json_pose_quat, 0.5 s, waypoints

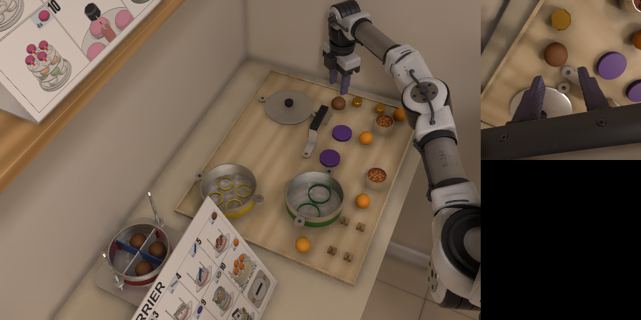R 687 -535 961, -5 4 -100, -84 54 6, 44. Base. Camera 329 494 1954, 36 -52 -78, -85 -52 -5
{"arm": {"position": [0.687, -0.535, 0.961], "rotation": [0.011, 0.477, -0.879, -0.026], "gripper": 0.044}, "base": [0.000, 0.000, 0.000]}

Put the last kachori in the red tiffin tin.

{"arm": {"position": [0.686, -0.538, 0.939], "rotation": [0.012, 0.474, -0.880, -0.024]}}
